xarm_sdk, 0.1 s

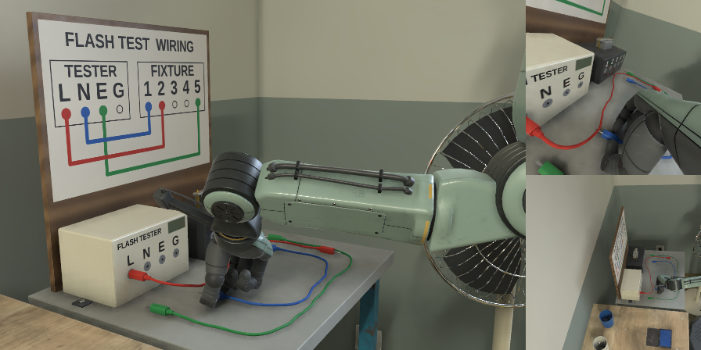R 424 311 881, 19 22 -95, 76 -65 0, 8, tips 22 37 129, 24 77 131, 8 53 90, -13 48 79. Base. Camera -323 498 1234, 93 -32 -20, -33 -94 0
arm.set_servo_cartesian([424.0, 311.3, 880.7, 179.9, -17.3, 49.4])
arm.set_gripper_position(62)
arm.move_thumb(22.5, 37.1, 128.9)
arm.move_index(23.5, 76.6, 130.9)
arm.move_middle(8.2, 52.6, 89.5)
arm.move_ring(-13.2, 48.3, 79.3)
base.move(0.0, 0.0, 0.0)

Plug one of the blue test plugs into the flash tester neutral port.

arm.set_servo_cartesian([423.9, 311.7, 877.7, 179.9, -17.4, 49.4])
arm.set_gripper_position(61)
arm.move_thumb(22.5, 37.0, 128.9)
arm.move_index(23.2, 76.2, 130.8)
arm.move_middle(8.2, 52.6, 89.6)
arm.move_ring(-13.3, 49.1, 79.1)
